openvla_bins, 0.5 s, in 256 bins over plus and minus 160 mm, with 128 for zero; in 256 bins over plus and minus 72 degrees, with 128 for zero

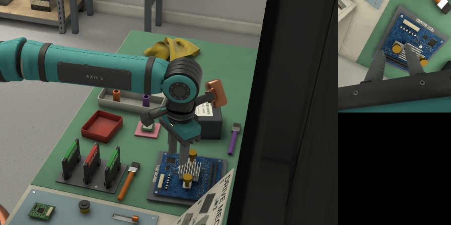R 22 106 1362, -4 80 60, -55 -52 65, 37. Camera 1056, 3 -80 -60

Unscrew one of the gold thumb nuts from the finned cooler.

137 140 144 128 128 128 85
